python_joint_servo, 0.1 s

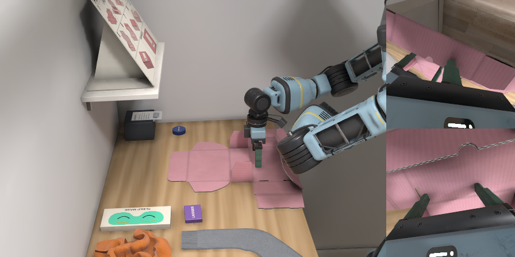R joints 55 20 -57 75 46 -89 22, 494 -155 795, 0 0 -100, -33 94 0, 110. L joints 65 1 -98 95 20 -86 123, 373 -98 831, 53 -9 -84, -31 91 -29, 0. Torso joints 503. Base. Camera 79 1449 1716, 34 -83 -44, -93 -35 -5
right.servo_j([0.958, 0.354, -0.987, 1.308, 0.798, -1.558, 0.389])
right.gripper.move(0.110)
left.servo_j([1.127, 0.012, -1.707, 1.653, 0.352, -1.498, 2.152])
left.gripper.move(0.000)
torso.move(0.503)
base.move(0.000, 0.000, 0.000)

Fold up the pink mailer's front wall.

right.servo_j([0.950, 0.352, -0.993, 1.286, 0.798, -1.540, 0.369])
left.servo_j([1.135, -0.009, -1.714, 1.717, 0.354, -1.583, 2.187])
torso.move(0.502)
